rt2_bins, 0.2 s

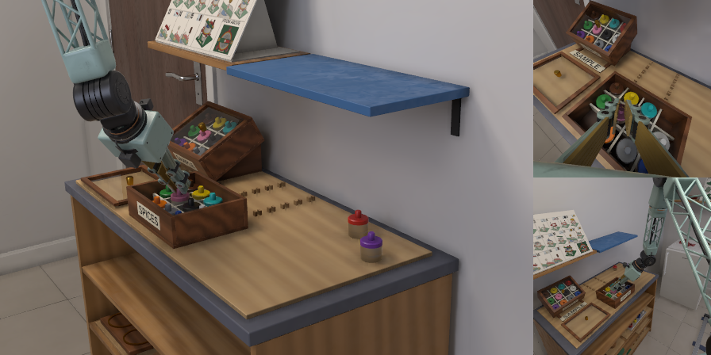R 727 -284 919, 58 34 -74, 51 -86 -1, 12. Base. Camera 58 -1771 1480, 49 81 -33, 85 -53 -4

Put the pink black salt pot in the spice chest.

0 128 128 122 128 128 129 215 128 128 128
